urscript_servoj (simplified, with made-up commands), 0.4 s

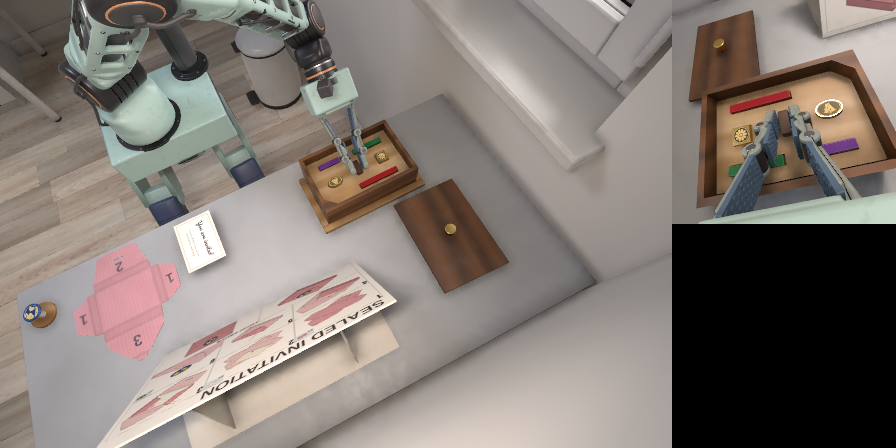R joints -28 43 56 126 86 -76 146, 322 368 68, 71 0 -71, 0 -100 0, 17. Torso joints 269. Base. Camera 718 195 748, -39 10 -92, 44 89 -9
servoj([-0.4952, 0.7581, 0.9857, 2.2070, 1.4997, -1.3262, 2.5409])
rq_move(224)
set_torso([0.269])
set_base([0.000, 0.000, 0.0000])

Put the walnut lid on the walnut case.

servoj([-0.4799, 0.7305, 1.0039, 2.2059, 1.5231, -1.3200, 2.5166])
rq_move(203)
set_base([0.000, 0.000, 0.0001])
